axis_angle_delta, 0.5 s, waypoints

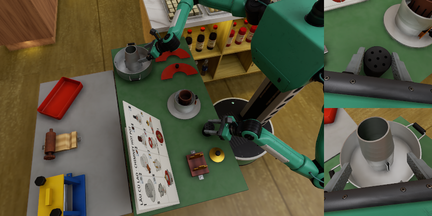R 605 -468 143, 62 -52 -59, -64 -77 0, 110. L 476 76 71, 52 -61 -60, -77 -64 0, 51. Base. Camera 842 344 970, -19 -45 -87, -91 42 -2

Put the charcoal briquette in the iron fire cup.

right position: 0.0 0.0 0.0; gripper: 11.0
left position: 0.2 -1.7 4.9; rotation: 0.08 0.13 -0.99 2.4; gripper: 4.0
base: 0.0 0.0 0.0
